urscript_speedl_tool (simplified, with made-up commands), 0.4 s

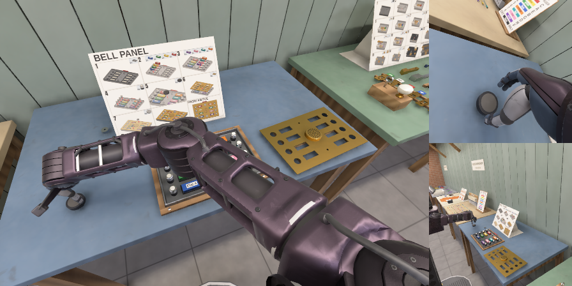R -398 515 255, -1 100 0, -91 -1 41, 59, tips 13 4 104, 20 75 105, 5 75 105, -8 34 55, -18 33 50. Base. Camera 565, 0 76 65, 100 0 0

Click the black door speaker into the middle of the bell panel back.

speedl(in_tool([0.000, -0.002, 0.065, 0.02, -0.01, 0.00]), a=5)
rq_move(116)
set_thumb([0.000, 0.021, 0.000])
set_index([0.001, -0.022, 0.000])
set_middle([0.000, -0.019, 0.002])
set_ring([0.000, 0.000, 0.000])
set_little([0.000, 0.000, 0.000])
set_base([0.000, 0.000, 0.000])
